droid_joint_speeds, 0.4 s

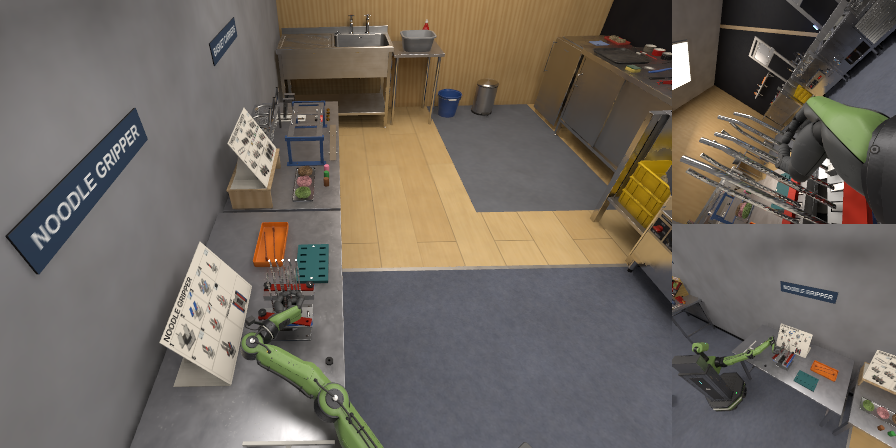R joints 5 106 33 -103 164, 23 -845 995, -55 -84 3, -84 55 0, 0, tips 17 38 107, 19 53 108, 7 45 64, -11 43 56. Torso joints 257. Base. Camera 324 -84 1973, -41 -64 -65, -83 55 -2

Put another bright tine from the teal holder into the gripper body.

[0.03, -0.01, 0.01, -0.01, -0.02, 1.00, 0.000, 0.000, 0.000, 0.000, 0.000, 0.000, 0.000, 0.000, 0.000, 0.000, 0.000, 0.000, 0.000, 0.000, 0.000, 0.000]
